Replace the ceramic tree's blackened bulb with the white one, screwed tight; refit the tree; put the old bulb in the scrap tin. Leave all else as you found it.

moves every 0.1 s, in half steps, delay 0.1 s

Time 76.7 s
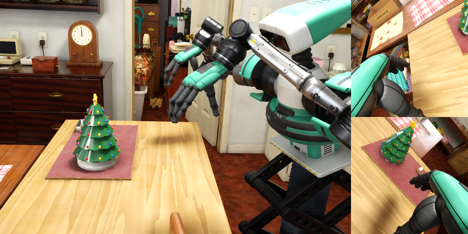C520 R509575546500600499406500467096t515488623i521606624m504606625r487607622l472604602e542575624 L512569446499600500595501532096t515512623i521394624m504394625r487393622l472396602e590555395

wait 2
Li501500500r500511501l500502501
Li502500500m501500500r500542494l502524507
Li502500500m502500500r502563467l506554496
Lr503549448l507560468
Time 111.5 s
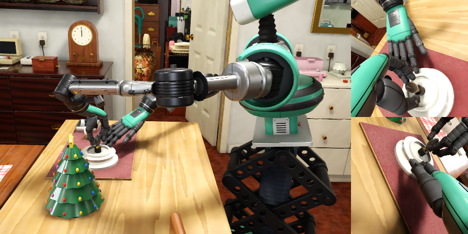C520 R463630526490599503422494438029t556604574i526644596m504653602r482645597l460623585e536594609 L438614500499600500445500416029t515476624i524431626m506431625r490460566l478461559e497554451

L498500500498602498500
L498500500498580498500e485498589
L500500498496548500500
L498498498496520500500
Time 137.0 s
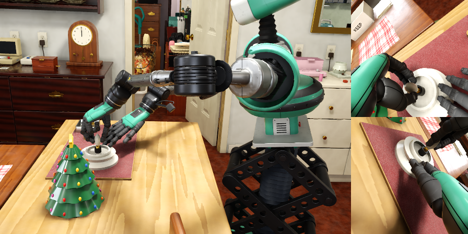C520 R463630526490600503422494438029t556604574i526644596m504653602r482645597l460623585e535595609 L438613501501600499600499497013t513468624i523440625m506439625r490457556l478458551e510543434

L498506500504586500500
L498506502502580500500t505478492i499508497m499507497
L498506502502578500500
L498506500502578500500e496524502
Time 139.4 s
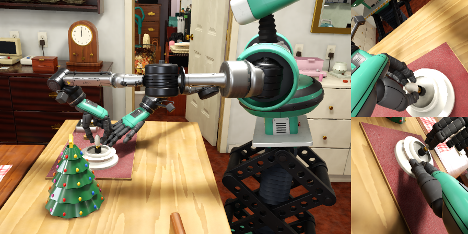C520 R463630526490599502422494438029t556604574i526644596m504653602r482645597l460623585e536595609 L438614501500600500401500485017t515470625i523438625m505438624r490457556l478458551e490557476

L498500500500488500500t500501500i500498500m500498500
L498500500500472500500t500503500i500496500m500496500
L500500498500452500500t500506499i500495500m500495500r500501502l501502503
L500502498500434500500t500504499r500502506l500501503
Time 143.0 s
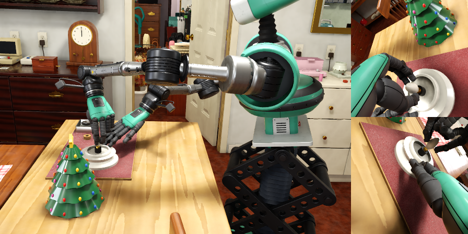C520 R463630526490599502422494438029t556604574i526644596m505653602r482645597l460623585e536594609 L438613501500600500452500588021t515471624i523435625m506435625r490460566l478461559e491547474

Lt500496500i500504500m500505500
L498500500500506500500t500499500i501500500m500501500
Rm502484515 L498502500500524500500t501486495i499505498m500506497r500500499l501500499
L498502500502546500500t503473490i498511496m499512494r500500497l501500497e505476478
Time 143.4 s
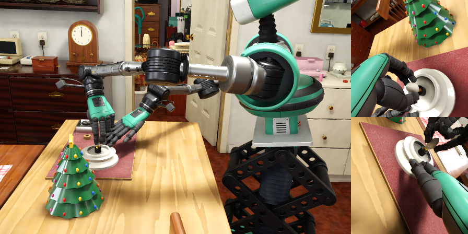C520 R463630526490599502422494438029t556604574i526644596m505653602r482645597l460623585e536594609 L438613501500600500456500590017t515470625i524437625m506438626r490460566l478461559e491547474

L498502500502576500500t503468486i498515495m499516492
L498500500500600500500t503468485i498516494m499517492r500500497l501500497
L498500498500612500500t503467484i497517493m499518491r500500497
L498500500502614500500t503468485i497516494l501499498e533472420
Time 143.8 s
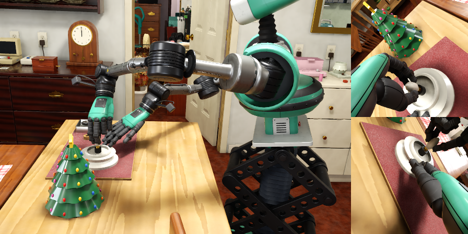C520 R463630526490599502422494437029t556604574i526644596m504654601r482645597l460623585e536595609 L438613501500600500515500599013t515467624i524439625m506439625r490460562l479461556e493542466

Rm503483516 L498500500502614500500t503469486i497515494m500516492r500500497l500500498
L498502500502614500500t503471487i497514495m500515493l500500498
L498502500502614500500t502473489i497512496m500514494r500499497l500500498
Rm503482516 L498502502502614500500t502475490i498511496m500513494l500499498
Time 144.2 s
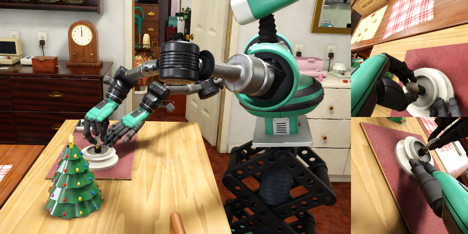C520 R463630526490599502422494438029t556604574i526644596m504654602r482645597l460623585e536595609 L438613501500600500584500555013t515467624i524439625m505439625r490460559l479461553e501539448

L500502500502612500500t502477491r500499498
L500502502502608500500t501478492i498510497m500512495r500499499l500499499
L500502502504598500500t501479492l500499499
L500502502504586500500i498509497m499512495r500499499
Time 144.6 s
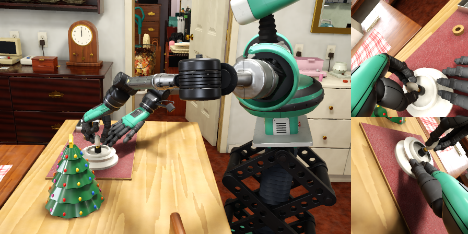C520 R463630526490599502422494438029t556604574i526644596m504653603r482645597l460623585e536595609 L438613501501600499598499478013t515467624i524439625m506438625r490459557l478459551e513544431

Rm503484515 L498502502502578500500t502480493r499499499
Rm504484515 L498502502502576500500
L498502500502576500500
Rm504484514 L498502500502578500500e487532509
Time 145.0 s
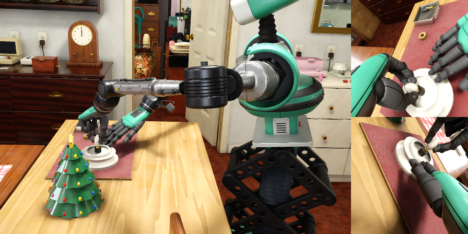C520 R463630526490599502422494438029t556604574i526644596m504653602r482645597l460623585e536595609 L438613501500600500570500428013t514468624i524440625m505439625r490458556l478459551e516547428

Rm504485514 L498502500500584500500t503478492m500511495r500499500
L500502500502592500500
Rm503484514 L500502500502600500500
L498502500502608500500
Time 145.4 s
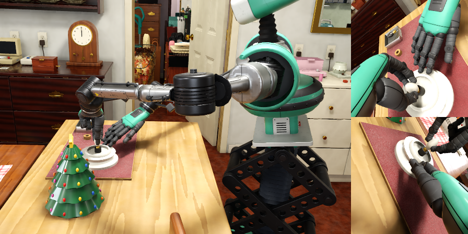C520 R463630526490599502422494438029t556604574i526644596m504653602r482645597l460623585e536594609 L438613501500600500514500401013t514468624i524440625m505439625r490457556l478459551e511552433

L498502500500614500500e432510596
L498502500500616500500
L498500500500616500500t502477491i498509497m500511495
L498502500500616498500
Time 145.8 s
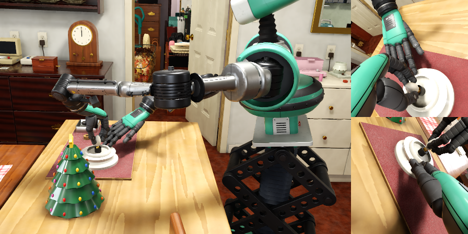C520 R463630526490599502422494438029t556604574i526644596m504653602r482645597l460623585e536594609 L438614501499600501437500422013t515468624i524440625m505439625r490457556l478459551e498555451

L500500500498604498500e467498620
L500500500496582500500
Rm503485514 L500500500496552500500t502475491i499510497m500512495
L500500500498524500500
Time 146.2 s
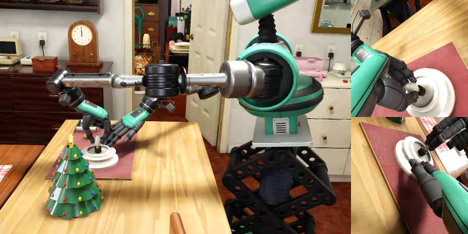C520 R463630526490599502422493438029t556604574i526644596m504653602r482645597l460623585e536595609 L438614501500600501402501479013t515468624i523440625m506439625r490457556l478459551e491556474

hold
Lt500476491m500510495
Lt500478492i498508497
L498500500500500500500t500479492m500509495
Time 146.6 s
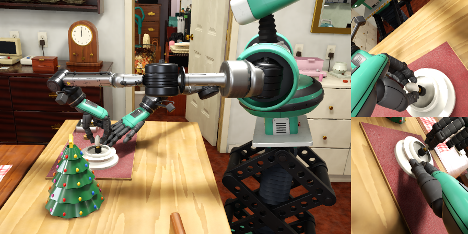C520 R463630526490599502422494438029t556604574i526644596m504653602r482645597l460623585e536595609 L438614501500600502401501484013t515468624i524440625m506440625r490457556l478459551e490556476

hold
Li498508497
hold
Lt500487496i499505498m500506497
L498500502496500500500t500498500i500501500m500501500
Lt500501500i500499500m500499500
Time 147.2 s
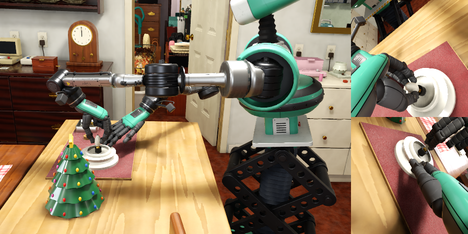C520 R463630526490599502422494438029t556604574i526644596m504653602r482645597l460623585e536595609 L438614501501600502401501485014t516468624i524440625m506439625r490457556l478459551e490556476

Rm504485514 Lt500501500i500499500m500499500
L498500498496492502500t499501500i500498500m500498500
L498500498496478500500t499502500i500498500m500497500
L498500498498462500500t499505499i500494500m500494500r500501502l500501501
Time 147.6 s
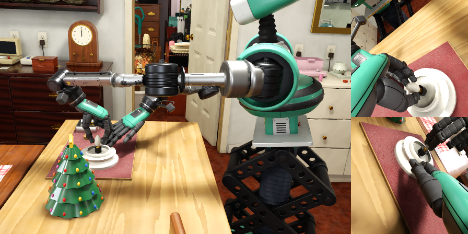C520 R463630526490599502422494438029t556604574i526644596m504653602r482645597l460623585e536595609 L438614501500600501402500483018t516471625i524438625m506438625r490457556l478459551e490556476

L498502498500442500500t499505499r500503504l500501503
L498502498500420500500t499503500i499496500r500502506l501502506
Rm503485514 L498502498500400500500r500501503e535492386
L500502498500386500500t500499500m500499500r500500502
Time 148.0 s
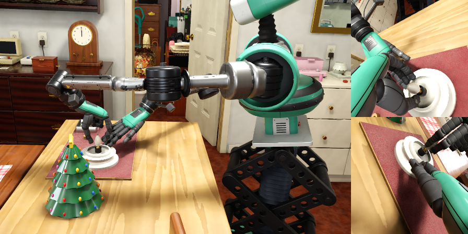C520 R463630526490599502422494438029t556604574i526644596m505654602r482645597l460623585e536595609 L438614501500600500416500445029t515476624i524432625m506432625r490460560l478460554e492557465

L500500498500380500500r500500502l500500503
L500500498500380500500l500500502e571486388
L500500500502384500500r500500502
L500502500502390500500r500500502l501500501
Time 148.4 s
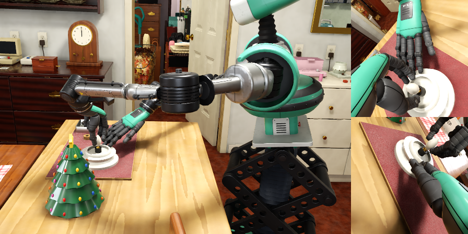C520 R463630526490599502422494438029t556604574i526644596m505653602r482645597l460623585e536595609 L438614501500600498486498401029t515475624i523431625m506431625r490460564l478461558e504554440

L498500502502402500500r500500502
L498500502500414502500e534482468
L498502502500420502500
L498502500500420500500
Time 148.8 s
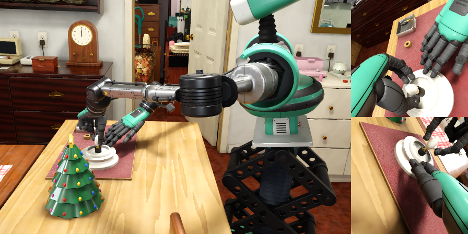C520 R463630526490599502422494438029t556604574i526644596m504654602r482645597l460623585e536595609 L438613501501600499555499417029t515475624i523431625m506431625r490460566l479461559e514551429

L498502500500420500500
L496500500498418500500
L496502500498410500500
Rm503484515 L496502500498400500500
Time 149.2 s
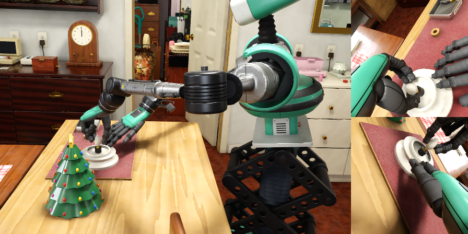C520 R463630526490599502422494438029t556604574i526644596m504654602r482645597l460623585e535595609 L438613501501600500592499461029t515475624i523431625m506431625r490460566l479461559e516550428

L496502500496390500500
L496500500496382500500
L496502500496380500500e435486588
L496502500496380498500
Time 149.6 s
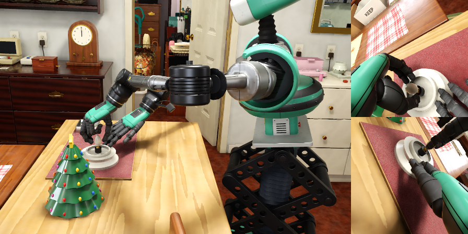C520 R463630526490599502422494438029t556604574i526644596m504654602r482645597l460623585e535595609 L438613502500600501593499537029t515475624i523431625m506431625r490460566l479461559e506549438

L498502498496380498500
L500504498496380498500e454516595
L500504500496380496500e462502600
L500504500496380496500e472484600
